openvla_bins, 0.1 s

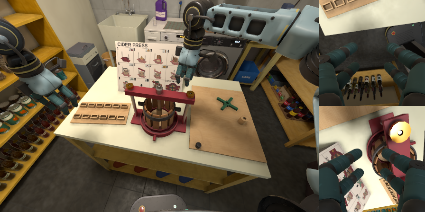R 106 -113 513, -2 65 76, -46 67 -59, 29, tips 19 -22 131, 19 23 131, -19 22 131, -19 -22 131. L -324 -2 414, 0 65 76, 94 26 -22, 43, tips 19 30 131, 19 -30 131, -19 -29 131, -19 29 131. Base. Head -4 50. Camera 1421, 0 -64 -77

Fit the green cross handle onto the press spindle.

146 132 138 128 115 111 65 128 128 128 128 128 128 128 128 128 128 128 128 128 128 128 128 128 128 99 128 128 128 128 128 128 128 128 128 128 128 128 128 128 128 128 128
